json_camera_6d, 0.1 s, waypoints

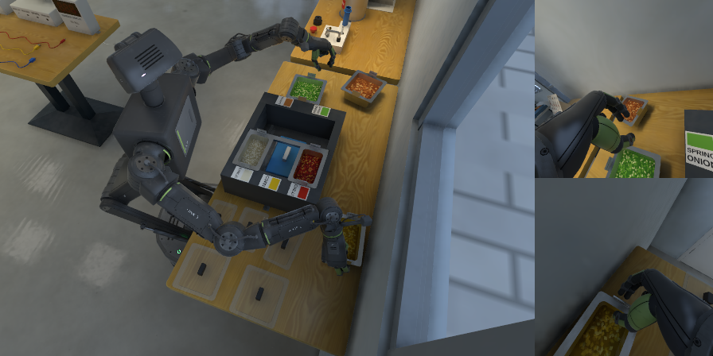R 254 266 1004, 40 38 83, -13 92 -36, 30, tips 15 24 124, 24 69 125, 6 70 125, -10 40 66, -22 39 60. L 233 -458 1250, 28 56 78, -92 39 5, 30, tips 15 -24 125, 24 -69 126, 6 -69 125, -10 -40 66, -22 -39 60. Base. Camera 1065, -1 -54 -84
{"right": {"position": [0.254, 0.266, 1.004], "rotation": [0.908, -0.032, -0.418, -0.133, 0.923, -0.360], "gripper": 0.030, "thumb": [0.015, 0.024, 0.124], "index": [0.024, 0.069, 0.125], "middle": [0.006, 0.070, 0.125], "ring": [-0.010, 0.040, 0.066], "little": [-0.022, 0.039, 0.060]}, "left": {"position": [0.233, -0.458, 1.250], "rotation": [0.278, 0.727, -0.628, -0.918, 0.394, 0.050], "gripper": 0.030, "thumb": [0.015, -0.024, 0.125], "index": [0.024, -0.069, 0.126], "middle": [0.006, -0.069, 0.125], "ring": [-0.010, -0.040, 0.066], "little": [-0.022, -0.039, 0.060]}, "base": [0.000, 0.000, 0.000]}

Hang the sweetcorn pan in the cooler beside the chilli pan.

{"right": {"position": [0.254, 0.266, 1.004], "rotation": [0.908, -0.032, -0.418, -0.134, 0.923, -0.360], "gripper": 0.019, "thumb": [0.016, 0.037, 0.124], "index": [0.022, 0.062, 0.125], "middle": [0.003, 0.062, 0.126], "ring": [-0.010, 0.041, 0.065], "little": [-0.021, 0.039, 0.059]}, "left": {"position": [0.233, -0.458, 1.250], "rotation": [0.274, 0.729, -0.627, -0.920, 0.389, 0.050], "gripper": 0.030, "thumb": [0.016, -0.024, 0.124], "index": [0.024, -0.069, 0.126], "middle": [0.006, -0.068, 0.125], "ring": [-0.010, -0.040, 0.066], "little": [-0.021, -0.040, 0.059]}, "base": [0.000, 0.000, -0.001]}
